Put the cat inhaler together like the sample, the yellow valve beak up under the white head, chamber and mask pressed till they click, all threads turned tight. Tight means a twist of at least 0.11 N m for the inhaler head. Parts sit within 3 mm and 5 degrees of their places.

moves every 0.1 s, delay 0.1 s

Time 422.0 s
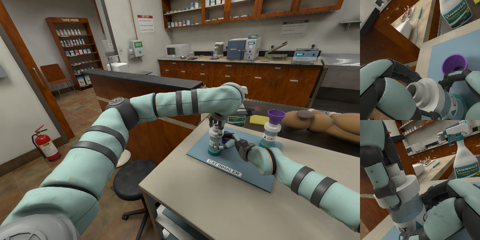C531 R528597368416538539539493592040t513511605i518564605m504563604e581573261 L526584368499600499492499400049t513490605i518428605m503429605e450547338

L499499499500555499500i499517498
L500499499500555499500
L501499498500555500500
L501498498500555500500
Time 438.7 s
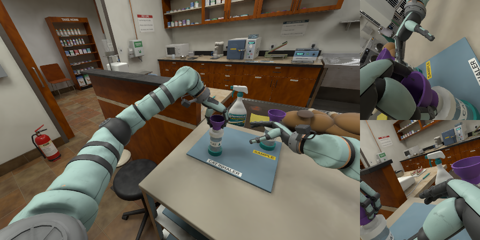C531 R555578355416538539539493592081t513491603i518587605m503587605e604563246 L526577368506600501402505521026t513480603i519442604m503442604e444560338

L500511499t505465485i498523492m501512495
L500512500t505461482i498526491m500512496
Lt506460480i499527489m500513495
hold
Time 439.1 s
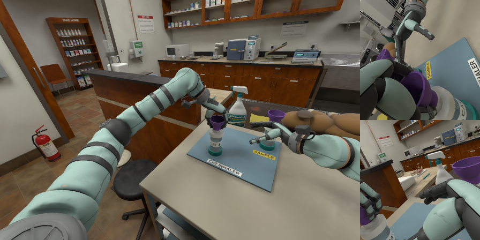C531 R555578355416538539539493592081t513491603i518587605m503587605e604564246 L526578368506600501402506520024t511480603i523444603m503443604e444560339

Li493523490
hold
Lt508460480i495525490
L500511501t508459479m501513495
L500512500
L500513500
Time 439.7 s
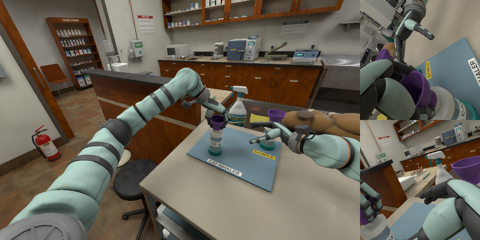C531 R555578355416538539539493592081t513491603i518587605m503587605e604564247 L527578368506600501402506521024t510480603i521444603m503443604e444560339

L500514501
hold
L501515501
L500516501
hold
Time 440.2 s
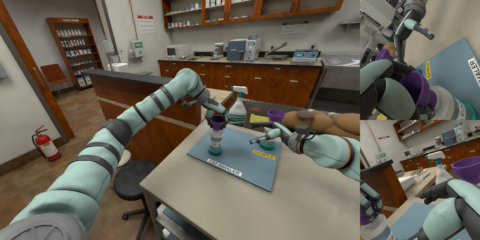C530 R555578355416538539539493592081t513491603i518587605m503587605e604564247 L527578369506600501402506520024t510479602i521444603m503443604e445561339

hold
L501510501
L500504501500500501500
L500499500
L500494499
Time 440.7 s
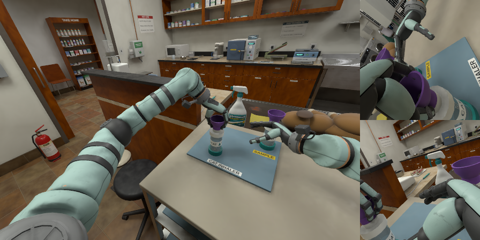C531 R555578355416538539540494592081t513491603i518587605m503587605e604564246 L526577368506600501402505520024t511479603i521444603m503443604e444560339

hold
L499495497t507461481i495525490
Lt506467486i496520493m501510496
Lt505470489i495518495m501509497
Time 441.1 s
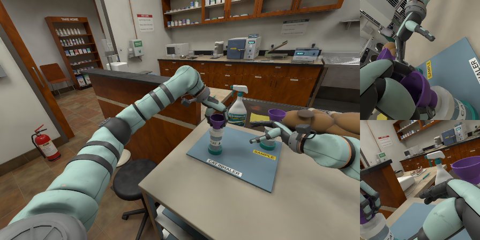C531 R554578354416538539539494592081t513491603i518587605m503587605e604563245 L526576367505600501402505520024t511480603i522444603m503442604e443559338

hold
Li496519494
hold
Lt503476493i499515496m501507498
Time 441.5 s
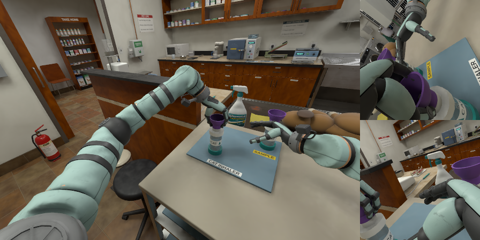C531 R554578354416538539539494592081t513491603i518587605m503587605e604563245 L526576367505600501402505520025t511480603i519443604m503442604e444559338

L500502498t501492498i499505499m500502499
L500505498t500501500i500499500m500499500
Lt500501500i500498500m500499500
Lt500501500i500498500m500498500
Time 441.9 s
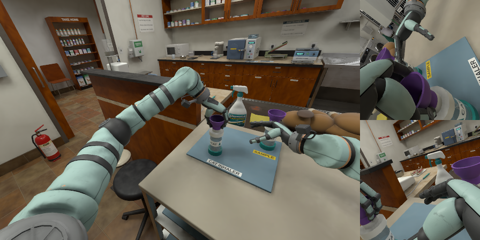C531 R554578354416538539539493592081t513491603i518587605m503587605e604563245 L526577367506600501402505520030t511483603i519441604m503441604e444560338

L500500499t500501500i500498500m500497500
L500498499t501505500i500494500m500493500
L500495499t501513501i499486501m500488500
L500492498t501517501i499480501m501484501
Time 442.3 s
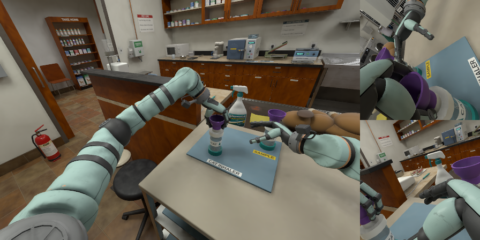C531 R554578354416538539539494592081t513491603i518587605m503587605e604563245 L526577368505600501402505520041t512488603i519434604m503434605e444559338

L500489498t501518501i499480501m501482501
L500486498t501517499m501482500
L500483498i500492499
L499481499
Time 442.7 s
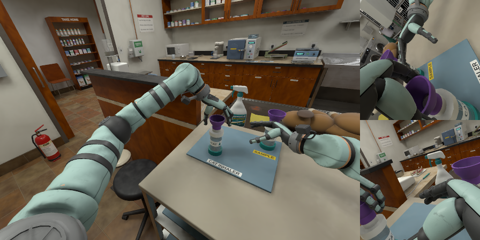C531 R554578354416538539539494592081t513491603i518587605m503587605e604563245 L526573367505600501402505520080t512507604i518414605m504415606e445556338

L496476499m500497500
L491472500t500501500
L481471502
L471473504i500499500
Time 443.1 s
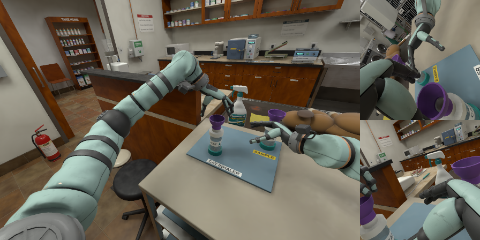C531 R554578354416538539539494592081t513491603i518587605m503587605e603563245 L523562368506600501402505521081t513511603i518412604m504410605e443550338

L469477505
L472481505
L479485503
L486490501
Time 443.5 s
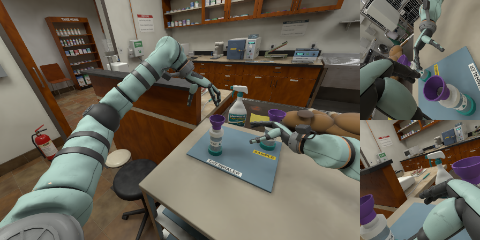C531 R555578354416538539539494592081t513491603i518587605m503587605e604563245 L510553371506600501402505520081t513511603i518412605m504410605e437546336

L493495500
hold
hold
hold
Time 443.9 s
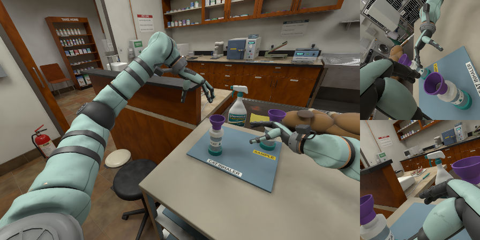C531 R554578354416538539539494592081t513491603i518587605m503587605e604563245 L508552371506600501402505520081t513511603i518412605m504410605e436545336

hold
hold
hold
L500498498
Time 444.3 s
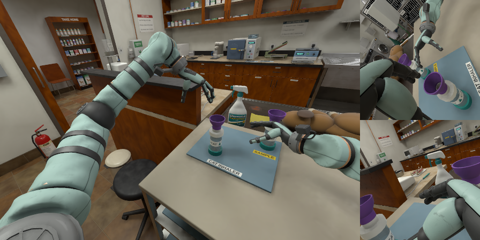C531 R554578354416538539539494592081t513491603i518587605m503587605e604563245 L508552371505600501402505520081t513511603i518412605m504410605e436545336

hold
hold
hold
hold
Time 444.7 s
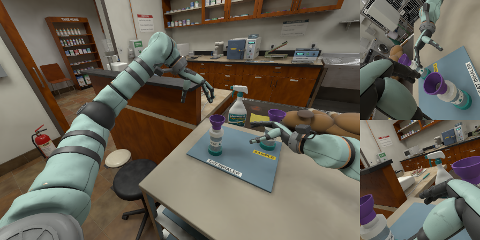C531 R554578354416538539539494592081t513491603i518587605m503587605e604563245 L508552371505600501402505520081t513511603i518412605m504410605e436545336

done
